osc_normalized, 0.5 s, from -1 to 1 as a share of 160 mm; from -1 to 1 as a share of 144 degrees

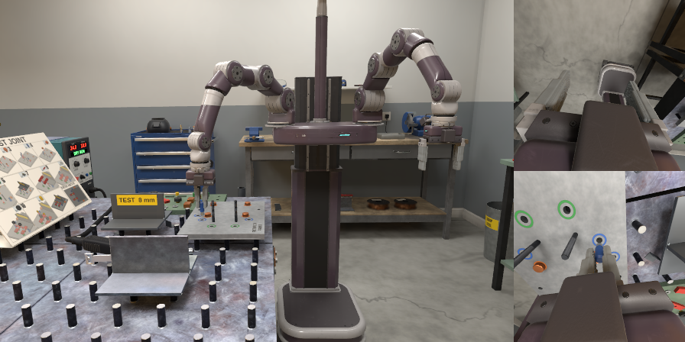R 393 -481 127, -1 -1 -100, 0 -100 1, 15. L 510 283 279, 0 0 -100, 0 -100 0, 94. Base. Camera 1580 -249 481, -98 -3 -19, -3 100 -2

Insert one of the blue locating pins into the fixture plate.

[0.010, 0.004, -0.011, 0.000, 0.000, 0.000, 0.85, -0.002, 0.001, 0.001, 0.000, 0.000, 0.000, -1.00, 0.000, 0.000, 0.000]
